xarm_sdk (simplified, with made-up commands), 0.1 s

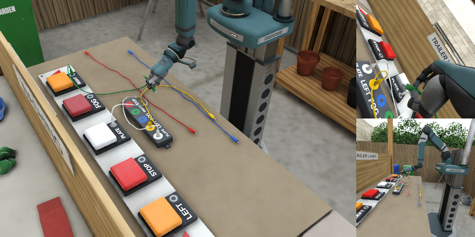R 546 64 166, 47 -12 -88, 85 34 41, 1, tips 16 34 107, 19 55 109, 7 45 63. Base. Camera 1110 1033 1005, -43 -60 -67, -81 59 0
arm.set_servo_cartesian([545.5, 64.3, 166.4, 155.1, 15.2, 105.0])
arm.set_gripper_position(9)
arm.move_thumb(15.6, 34.1, 106.9)
arm.move_index(18.8, 55.3, 109.3)
arm.move_middle(6.6, 44.8, 62.9)
base.move(0.0, 0.0, 0.0)

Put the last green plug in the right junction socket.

arm.set_servo_cartesian([571.1, 36.0, 163.4, 153.9, 27.6, 107.8])
arm.set_gripper_position(0)
arm.move_thumb(18.8, 56.9, 92.0)
arm.move_index(24.0, 33.4, 90.4)
arm.move_middle(6.6, 44.8, 62.8)
